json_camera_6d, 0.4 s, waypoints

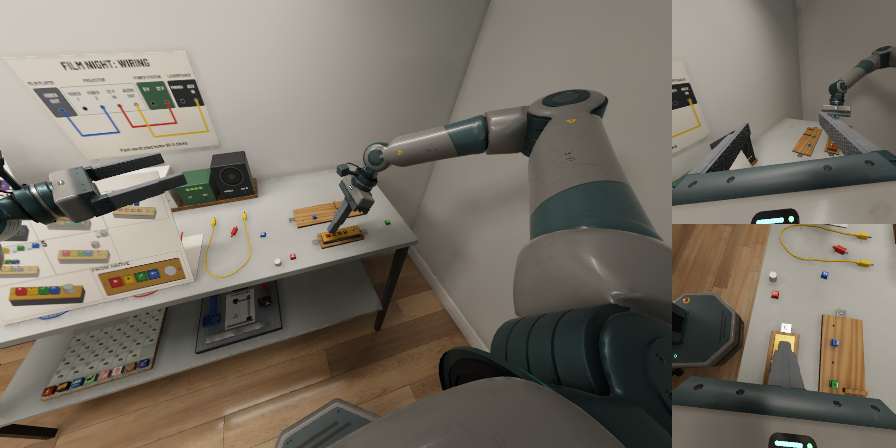R -11 15 705, -48 73 49, -29 -66 69, 0. L -367 -120 485, 68 -45 58, 73 45 -51, 128. Camera 548, 0 -72 -69
{"right": {"position": [-0.011, 0.015, 0.705], "rotation": [-0.829, -0.186, -0.528, -0.294, -0.658, 0.693], "gripper": 0.000}, "left": {"position": [-0.367, -0.120, 0.485], "rotation": [0.027, -0.771, -0.636, 0.732, 0.449, -0.512], "gripper": 0.128}}

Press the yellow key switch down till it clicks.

{"right": {"position": [-0.011, 0.024, 0.713], "rotation": [-0.831, -0.183, -0.526, -0.291, -0.662, 0.691], "gripper": 0.000}, "left": {"position": [-0.367, -0.120, 0.485], "rotation": [0.027, -0.771, -0.637, 0.732, 0.449, -0.513], "gripper": 0.128}}
